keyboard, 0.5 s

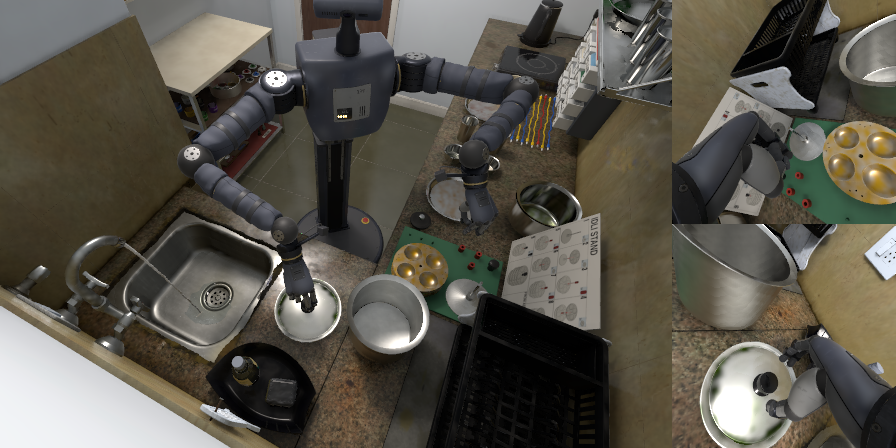R -77 926 413, 0 100 0, 36 0 -93, 60, tips 15 9 124, 24 84 125, 6 84 125, -10 41 66, -21 39 60. L 382 784 546, 0 100 -1, -34 0 94, 0, tips 21 -44 80, 17 -47 124, 6 -44 75, -10 -40 66, -22 -39 60. Base. Camera 1028, 1 81 59, 100 -1 0

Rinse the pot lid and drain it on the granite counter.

R> d1 f44
